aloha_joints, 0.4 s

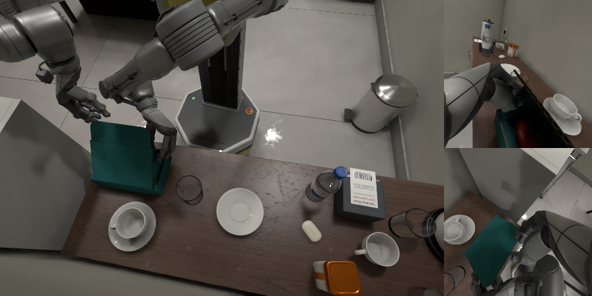R joints 85 56 -58 101 -91 104 -37, 569 -122 251, 5 53 -85, 22 -83 -50, 30, tips 15 28 134, 24 74 135, 6 73 135, -12 74 131. L joints 112 13 -112 97 -108 100 29, 595 22 117, 78 2 -63, -3 -100 -7, 0, tips 17 -43 134, 25 -58 135, 7 -57 134, -11 -55 131. Torso joints 644. Base. Camera 807 317 801, -39 -15 -91, -29 96 -3
[1.958, 0.227, -1.963, 1.686, -1.889, 1.739, 0.514, 0.00, 0.017, -0.043, 0.134, 0.025, -0.058, 0.135, 0.007, -0.057, 0.134, -0.011, -0.055, 0.131, 1.485, 0.978, -1.006, 1.770, -1.595, 1.811, -0.638, 0.28, 0.015, 0.028, 0.134, 0.024, 0.074, 0.135, 0.006, 0.073, 0.135, -0.012, 0.074, 0.131, 0.644, 0.000, 0.000, 0.000]

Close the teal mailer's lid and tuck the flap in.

[1.975, 0.209, -1.984, 1.670, -1.862, 1.724, 0.513, 0.00, 0.015, -0.061, 0.127, 0.022, -0.047, 0.130, 0.006, -0.053, 0.133, -0.011, -0.053, 0.130, 1.617, 0.865, -1.179, 1.547, -1.431, 1.800, -0.680, 0.29, 0.015, 0.028, 0.134, 0.024, 0.074, 0.135, 0.006, 0.074, 0.135, -0.012, 0.074, 0.131, 0.643, 0.000, 0.000, 0.000]
